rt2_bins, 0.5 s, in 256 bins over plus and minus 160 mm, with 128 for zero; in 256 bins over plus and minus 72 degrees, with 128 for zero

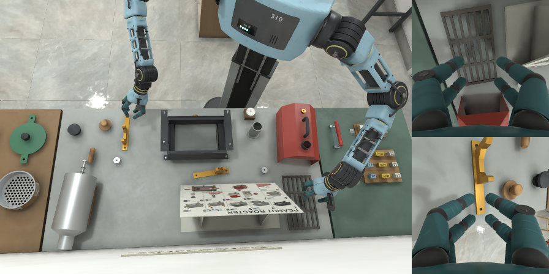R 429 -363 913, 48 -17 -86, 41 -83 39, 14, tips 19 -15 131, 19 15 131, -19 15 131, -19 -16 131. L 402 458 976, 16 0 -99, 35 -94 6, 45, tips 19 31 131, 19 -31 131, -19 -31 131, -19 31 131. Base. Camera 775 92 2026, -34 -10 -93, -46 88 8

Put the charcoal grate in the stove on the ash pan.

0 129 127 128 128 128 127 224 128 128 128 128 128 128 128 128 128 128 128 128 130 136 79 127 141 138 150 128 128 128 128 128 128 128 128 128 128 128 128 128 128 128
